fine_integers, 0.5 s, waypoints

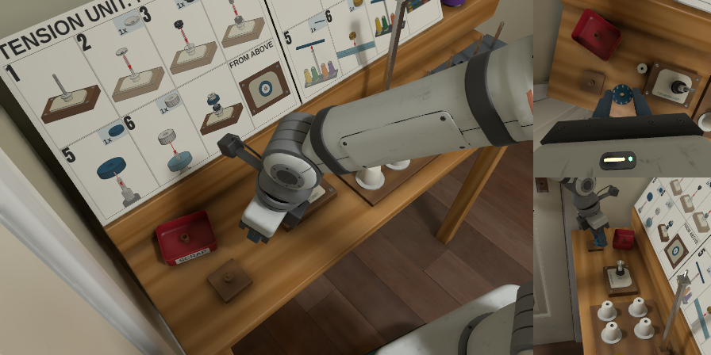R 384 274 91, 24 17 -96, 59 -81 0, 36. Camera 53 379 676, 56 -21 -80, -41 -91 -6
38423,27408,9129,-28713,-9445,-4287,3638

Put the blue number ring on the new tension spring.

43920,20161,13535,-29532,-7227,-4519,3055
